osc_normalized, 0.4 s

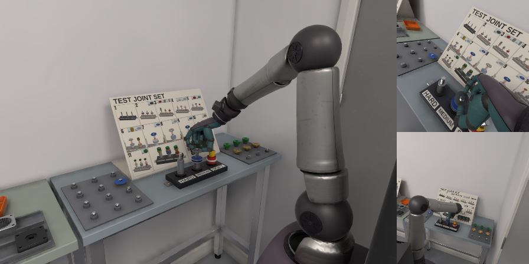R 506 -94 73, -4 25 -97, 99 17 0, 20, tips 17 22 107, 17 70 108, 6 45 64, -10 42 58, -22 41 52. Base. Camera -28 547 428, 61 -73 -32, -76 -64 3

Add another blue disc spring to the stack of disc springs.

[-0.001, 0.001, -0.064, 0.000, 0.000, 0.000, 0.90, 0.000, 0.000, 0.000, 0.000, 0.000, 0.000, 0.000, 0.000, 0.000, 0.000, 0.000, 0.000, 0.000, 0.000, 0.000, 0.000, 0.000, 0.000]
